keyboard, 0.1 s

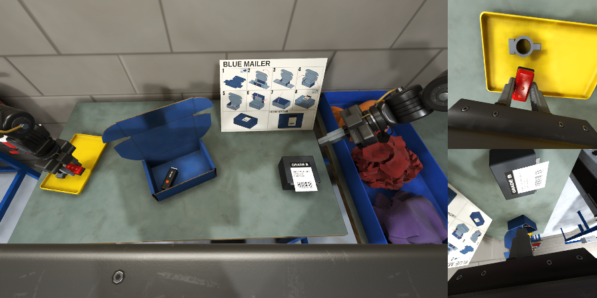R 301 506 342, -70 71 -4, 5 0 -100, 0. L -572 694 344, 0 100 0, 28 0 96, 31. Base. Head 0 58. Camera 744, 0 85 53, 100 0 0

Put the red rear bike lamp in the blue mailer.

L> r1 x31
